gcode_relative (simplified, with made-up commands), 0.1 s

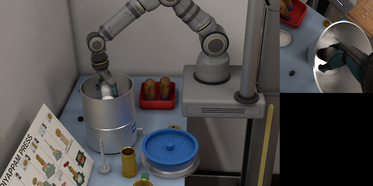R 484 125 939, 46 -18 -87, -81 32 -49, 72, tips 13 19 105, 19 105 96, 4 102 103. Base. Camera 142 1476 1780, 12 -84 -53, -99 -11 -5

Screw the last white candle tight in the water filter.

G91 G1 X0.0 Y0.0 Z0.0 A0.0 B0.0 C0.0 S41.8
M100 (thumb) 0.7 4.0 -1.0
M100 (index) -0.2 -4.8 2.4
M100 (middle) 0.0 -2.6 0.3
